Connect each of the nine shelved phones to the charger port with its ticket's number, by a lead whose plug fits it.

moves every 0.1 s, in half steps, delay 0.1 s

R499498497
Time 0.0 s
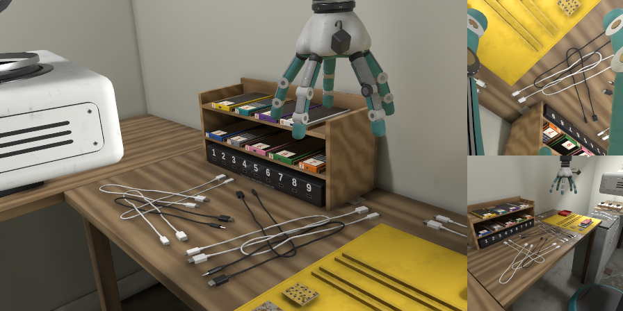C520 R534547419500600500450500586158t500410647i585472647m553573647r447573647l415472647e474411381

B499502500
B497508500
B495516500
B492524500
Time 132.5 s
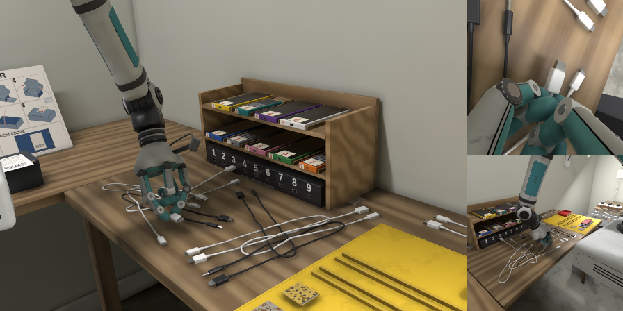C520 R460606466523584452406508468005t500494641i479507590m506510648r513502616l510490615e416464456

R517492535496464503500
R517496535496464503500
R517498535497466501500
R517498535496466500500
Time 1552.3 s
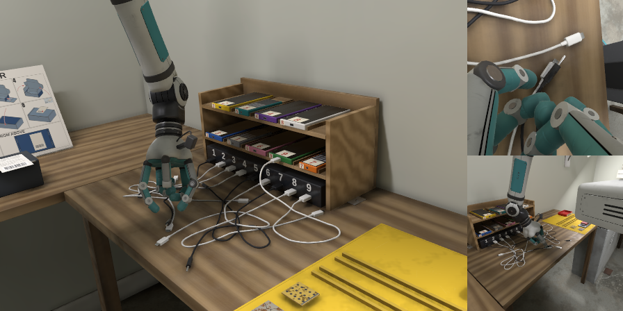C520 R458605471498584445404514525029t500475646i477507584m515521648r510488609l505488624e432460473

Rt500501499
hold
hold
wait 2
R499484497
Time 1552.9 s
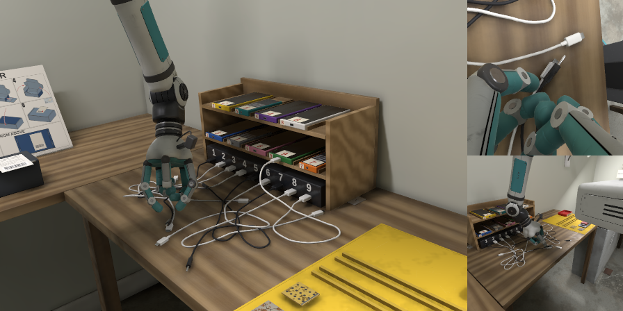C520 R458605471498584445404514525024t500477645i477507584m512517647r510488609l505488624e432460473

R499472497
R499478497
hold
R499498497
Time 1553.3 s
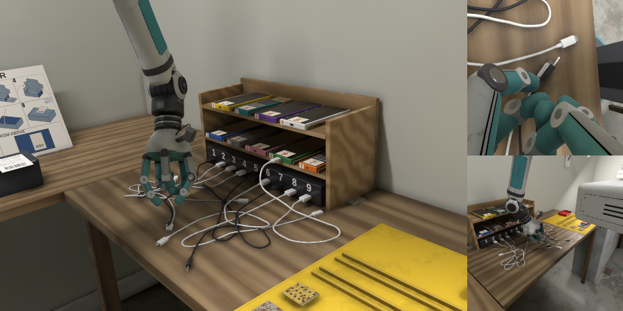C520 R458602471498584445404514525024t500477645i477507584m512517647r510488609l505488624e431457472

hold
Rt500488501m506509500r500499506l505513499
Rm506509499r497503510l482507514
Rt500491500m507509500r491510517l480505514
Rm506508500r490511516l480500513
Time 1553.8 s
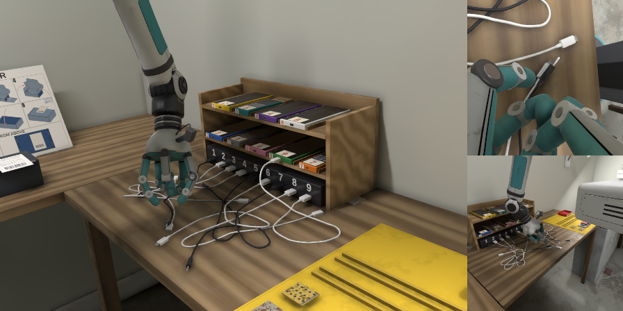C520 R458602471498584445404514525033t500468646i478507587m516522647r510489615l502495630e431457472

Rr490513515l482496510
Rm502503500r489514514l486496508
Rt500499500r489515513l490497505
Rr488516511
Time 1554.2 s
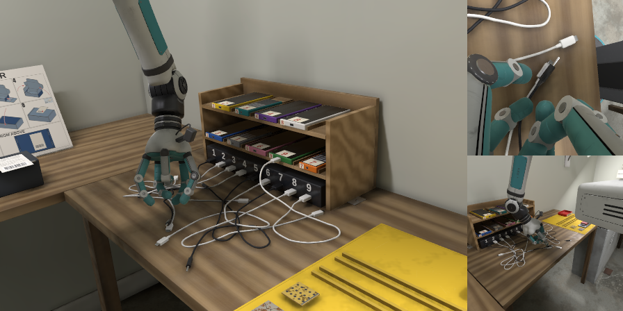C520 R458602471498584445404514525034t500465646i480506593m521529647r498503633l478493644e431457472

Rt500498501r489515509
hold
hold
hold
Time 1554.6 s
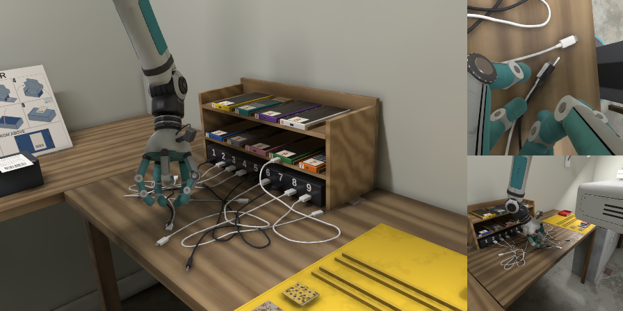C520 R458602471498584445404514525050t500463647i480506593m521529647r484521646l473491646e431457472

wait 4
Rr506492501l510503501
Rr511485492l517506493
Rr513483489l520507489
Rr512483488l520506488
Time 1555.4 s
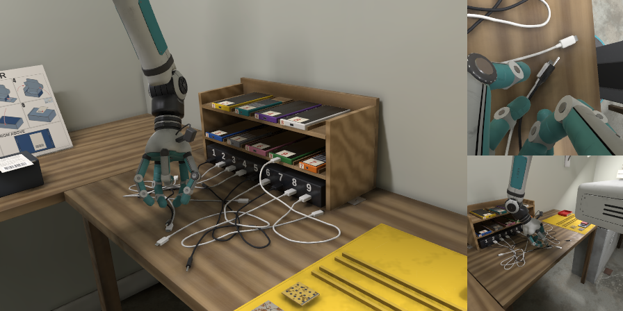C520 R458602471498584445404514525046t500463647i480506593m521529647r488516646l480494646e431457472

Rr511485486l518506486
Rr509485485l516507485
Rr507484484l515509485
Rr505484484l514510484
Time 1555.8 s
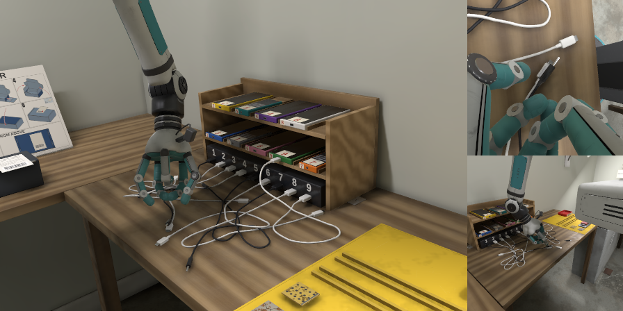C520 R458602471498584445404514525037t500463647i480506593m521529647r504504633l500494634e431457472

Rr503484484l512511484
Rr502483483l512512483
Rr501483483l511513483
Rr500483483l510513483
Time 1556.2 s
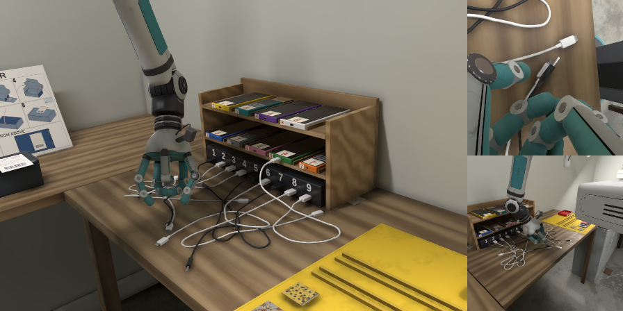C520 R458602471498584445404514525041t500463647i480506593m521529647r511501626l507492626e431457472

Rr499483483l509514483
Rr499483483l509514483
Rr498483483l509515483
Rr498484483l508515483
Rr498484483l508515483
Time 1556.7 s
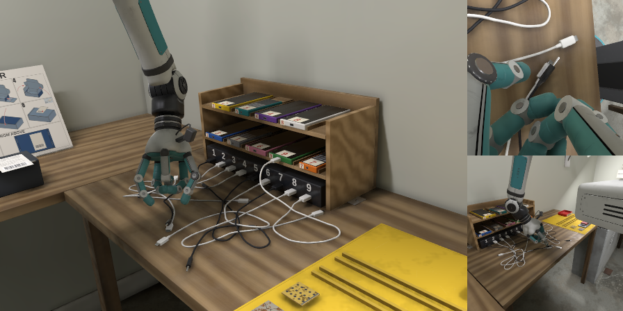C520 R458602471498584445404514525043t500463647i480506593m521529647r515500621l510491622e431457472

Rr497484483l508515483
Rr497484483l507515483
Rt500501500r497484483
Rt500501499r497484483l507515483
Rt500501499r497484483
Rt500509499m497495500l507515483
Rt500513500m494491502
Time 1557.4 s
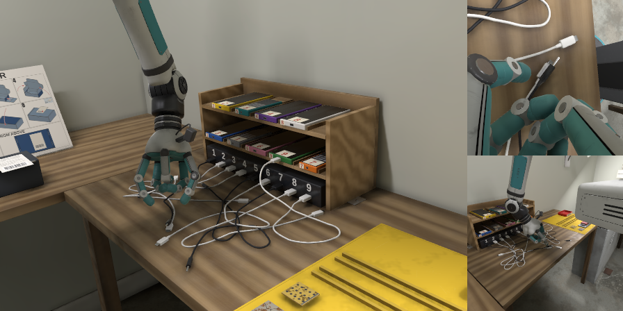C520 R458602471498584445404514525043t500464646i480507593m521529647r516499617l511491618e431457472

Rm494491501r497484483
Rt500505500m493490499
hold
hold
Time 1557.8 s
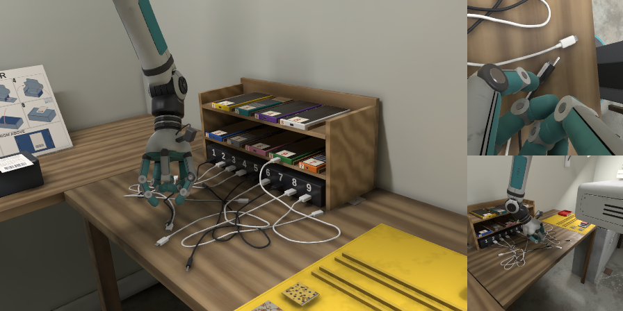C520 R458602471498584445404514525027t500476646i480507593m515521648r516499617l511491618e431457472

hold
Rt500501500
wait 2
R502516492493510501500
R503532486487520502500
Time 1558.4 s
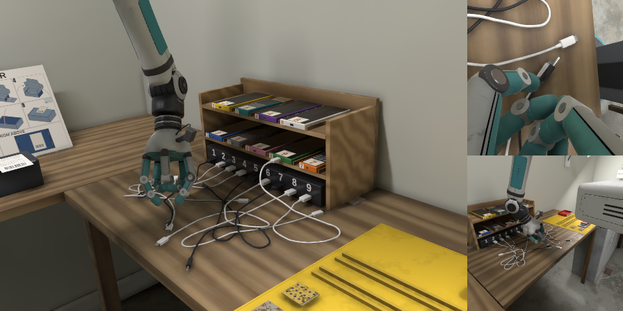C520 R458602471498584445404514525024t500477646i480507593m512516646r516499617l511491618e431457472

R505538487485522503500
R505534487485520503500
R501522489492512502500
R500506496497504501500
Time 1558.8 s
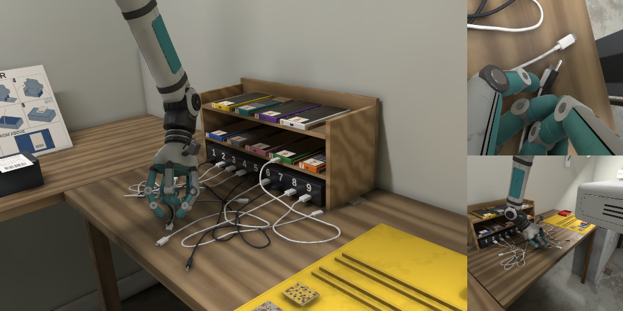C520 R458609469487577437409516538024t500477646i480507593m512516646r516499617l511491618e436470474

hold
hold
R499502497491502504500t500500499r499495496l502504496
R499506497482504508500
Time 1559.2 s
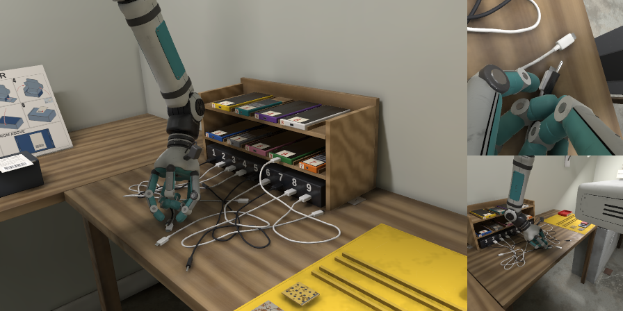C520 R458610468486576437409516539023t500477646i480507593m512516646r516499617l511491618e436471474

R500510500482504508500t500501499
R500508500488502505500t500502499r499495496l502504496
R499504497495502502500t500502499
hold
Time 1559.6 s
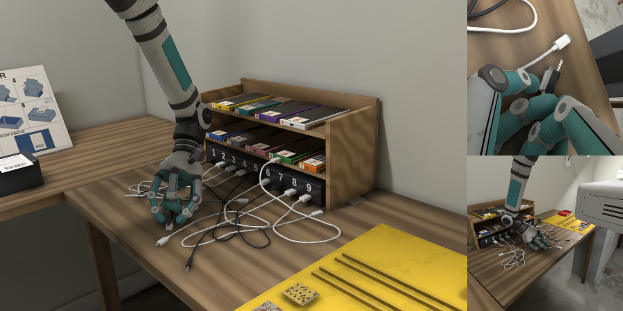C520 R458612468480567428410516540023t500478645i480507593m512516646r516500617l511490618e437481476

R499498497500500500500t500501499
Rt500501499
R499498497t500502502m498498500
Rt500502502
hold
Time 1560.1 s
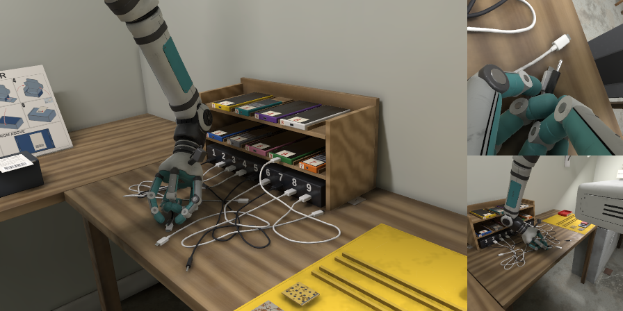C520 R458612468480566428410516540021t500481645i480507593m512516646r516500617l511489618e437482476

Rt500502501m498498500
Rt500502501
Rt500502501m499498500
Rt500502501m499498500
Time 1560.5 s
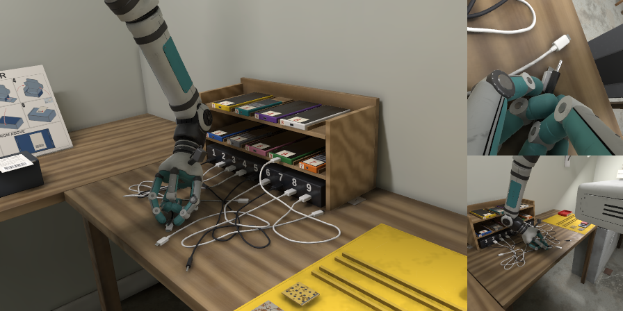C520 R458612468480566428410516540016t500484647i480507593m509513647r516500617l511489618e437482476

Rt500503500m499498500
Rt500504499m498498500
Rt500505499
Rt500506498m498498500
Rt500507497m499498500
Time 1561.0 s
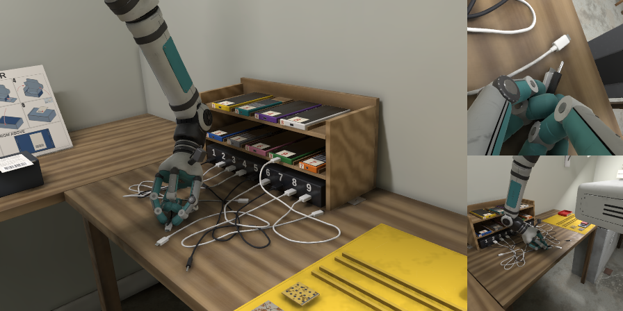C520 R458612468480566428410516540012t500488646i480507593m508511647r516500617l511489618e437482476

Rt500508496m499498500
Rt500508496m499498500
Rt500508496m498498499
Rt500508496m498497499r499495496
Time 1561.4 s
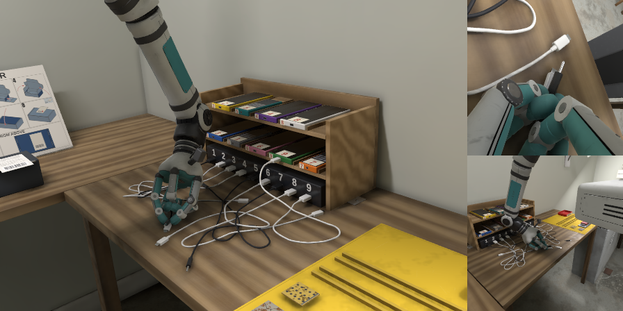C520 R458612468480566428410516540008t500492645i480507593m507510647r516500617l511490618e437482476

R498498499500500496500l502504496
R500498500500500491500r499495496
Rl502504496
Rr499495496
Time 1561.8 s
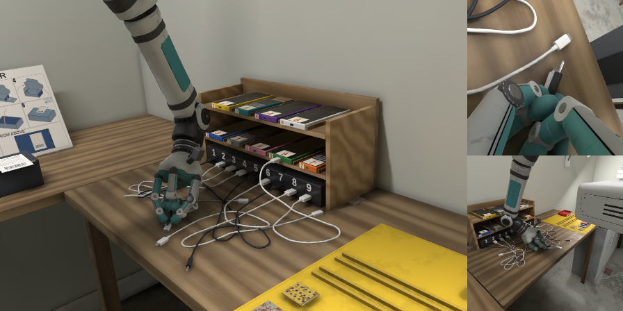C520 R458612469483567428410520540007t500493645i480507592m507510648r516500617l511491618e437481476

Rt500508495
Rr499495496l502504496
hold
hold
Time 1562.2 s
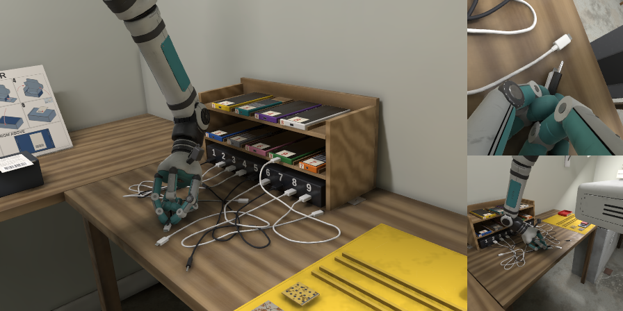C520 R458612469482567428410520540007t500494644i480507592m507510648r516501616l511491618e436481476

hold
Rt500496502m497495497r499495496
Rt500498500
Rt500497501
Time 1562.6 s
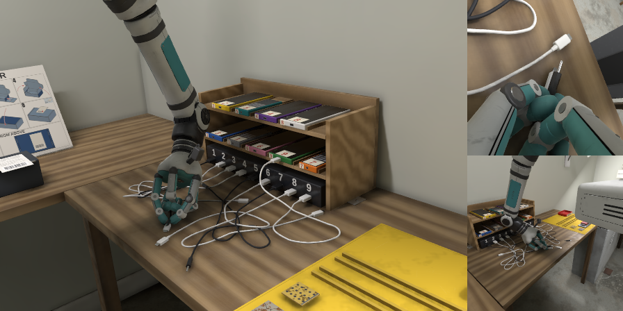C520 R458612469482567428410519540007t500492645i480507592m506509647r516501616l511491618e436481476

hold
Rt500501499m498496498
Rt500504498
hold
